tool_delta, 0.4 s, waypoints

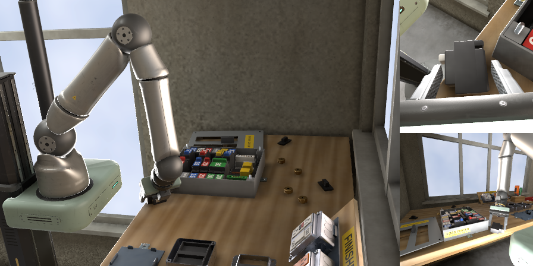R -188 686 1284, -30 71 64, 91 0 42, 72. Camera 703, -3 36 93, 100 7 0

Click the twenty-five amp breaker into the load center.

R501499500500500500475
